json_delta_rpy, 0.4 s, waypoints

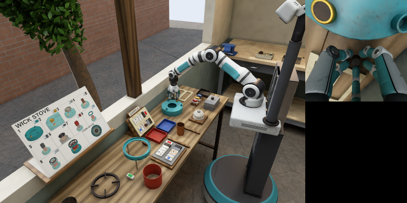R 671 -178 18, -1 0 -100, 81 -59 -1, 32, tips 0 -24 147, 23 -7 146, 14 19 147, -14 19 147, -23 -7 146. Base. Camera 156 1370 1056, 36 -76 -54, -92 -39 -5

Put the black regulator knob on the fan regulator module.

{"arm": {"position": {"x": 0.0, "y": 0.1, "z": 0.6}, "rotation": {"roll": 0.3, "pitch": -0.5, "yaw": 0.5}, "grip": 0.14, "thumb": {"thumb_x": 0.0, "thumb_y": 6.0, "thumb_z": 0.0}, "index": {"index_x": -4.0, "index_y": 1.0, "index_z": 0.0}, "middle": {"middle_x": -3.0, "middle_y": -4.0, "middle_z": 0.0}, "ring": {"ring_x": 3.0, "ring_y": -4.0, "ring_z": 0.0}, "little": {"little_x": 4.0, "little_y": 1.0, "little_z": 0.0}}, "base": {"forward": 0.0, "left": 0.2, "turn_left": 0.0}}
